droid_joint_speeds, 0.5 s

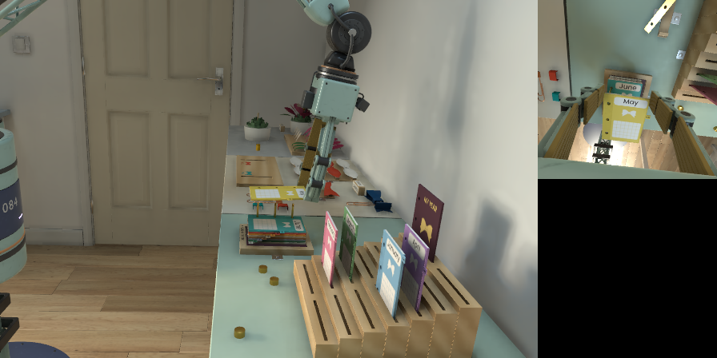R joints 4 48 88 -3 54 -4, 846 -70 143, -16 -3 -99, 4 -100 2, 90. Torso joints 149. Base. Camera 701 -1068 466, 5 95 -30, 100 -3 6

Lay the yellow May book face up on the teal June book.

[0.00, 0.09, -0.06, 0.03, 0.04, 0.00, 0.55, 0.000, 0.000, 0.000, 0.000]
